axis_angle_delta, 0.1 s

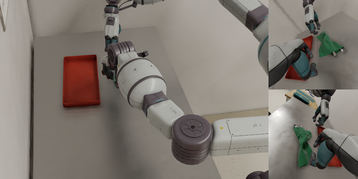R 720 -573 59, 1 3 -100, 33 94 3, 13, tips 24 34 133, 26 82 136, 9 54 92. L 747 -344 60, 0 -3 -100, -35 94 -3, 13, tips 24 -34 133, 26 -82 135, 9 -55 93. Base. Camera 873 1093 1135, -11 -78 -61, -99 15 -1

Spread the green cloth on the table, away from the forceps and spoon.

right position: 0.2 0.2 -0.2; rotation: 0.00 0.00 1.00 4.0; gripper: 1.4; thumb: 0.0 0.0 0.0; index: 0.0 0.0 0.0; middle: 0.0 0.0 0.0
left position: -0.1 -0.5 -0.1; rotation: 0.00 0.00 -1.00 1.0; gripper: 1.3; thumb: 0.0 0.0 0.0; index: 0.0 0.0 0.0; middle: 0.0 0.1 0.0
base: 0.0 0.0 0.0
